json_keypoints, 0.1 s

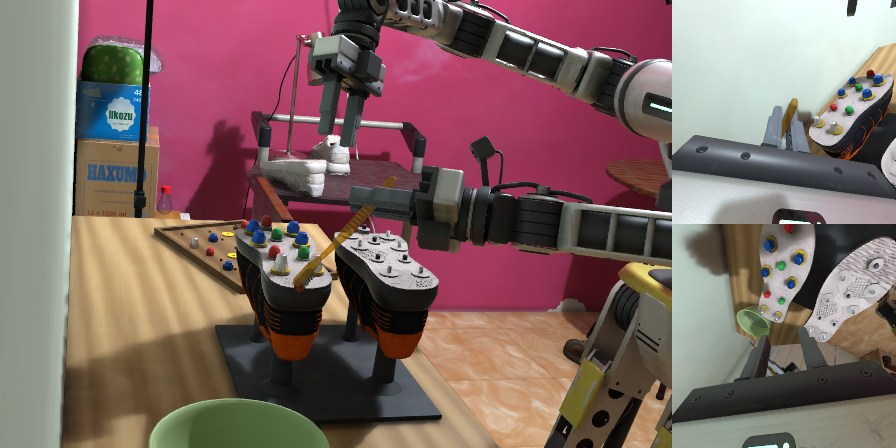R 605 -31 1136, 18 43 -88, -79 -47 -39, 40. L 619 162 1093, 87 -50 -5, -37 -58 -72, 8. Base. Camera 920 1096 1350, -27 -92 -28, -96 24 12
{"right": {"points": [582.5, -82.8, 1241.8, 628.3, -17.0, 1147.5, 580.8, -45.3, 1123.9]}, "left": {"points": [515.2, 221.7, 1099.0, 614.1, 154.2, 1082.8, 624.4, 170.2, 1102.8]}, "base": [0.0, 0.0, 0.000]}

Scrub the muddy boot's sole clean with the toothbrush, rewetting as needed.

{"right": {"points": [582.4, -83.0, 1241.9, 628.1, -17.2, 1147.7, 580.6, -45.5, 1124.0]}, "left": {"points": [547.0, 244.4, 1068.9, 654.1, 190.6, 1057.2, 660.6, 204.4, 1070.2]}, "base": [0.2, 0.0, 0.000]}
